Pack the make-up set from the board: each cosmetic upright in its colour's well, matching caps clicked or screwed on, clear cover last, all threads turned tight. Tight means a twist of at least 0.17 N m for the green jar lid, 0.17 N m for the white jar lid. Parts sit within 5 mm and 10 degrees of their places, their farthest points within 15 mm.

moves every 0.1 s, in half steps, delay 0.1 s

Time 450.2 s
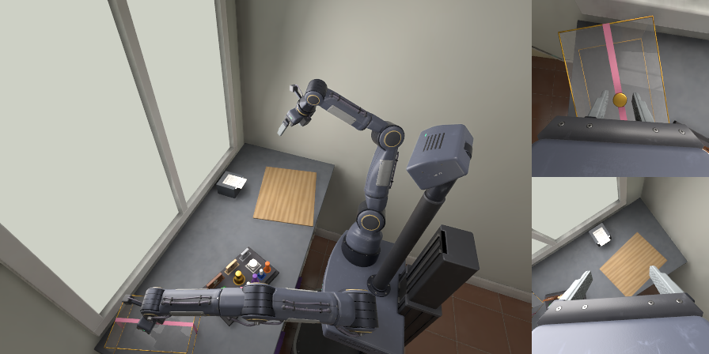C544 R527667497469588536576500565105e615650464 L403768342467594510530500595043e500699332

hold
hold
L502498501500500500460
L502498501500500500460
L502498499500500500460
hold
L504498499500500500460
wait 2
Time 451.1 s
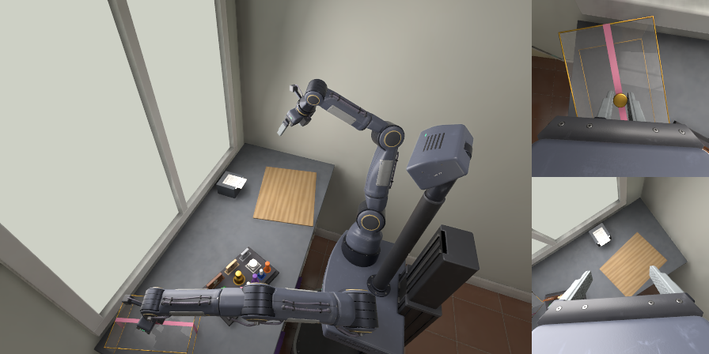C544 R527667497469588536576500565105e615650464 L403767342467594510530500595024e500699333

hold
L502484501
L502458501
L504424501501496502500
L509398501501492502500
L517390509500486500500
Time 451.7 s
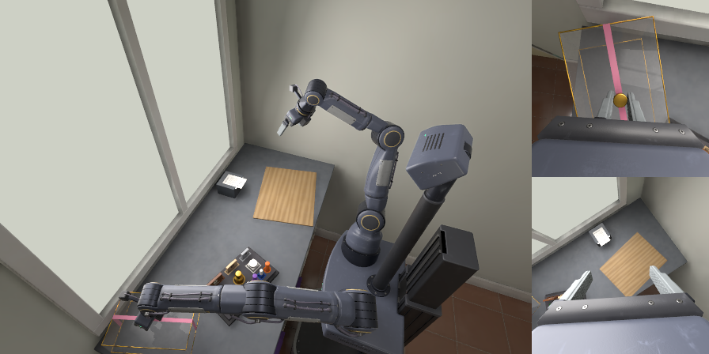C544 R527667497469588536576500565105e615650464 L404758342467594510528500596023e501696333

L531392520500478500500
L549408531501472502500
L567426540501472502500
L582448548500472500500
L588468555500472500500
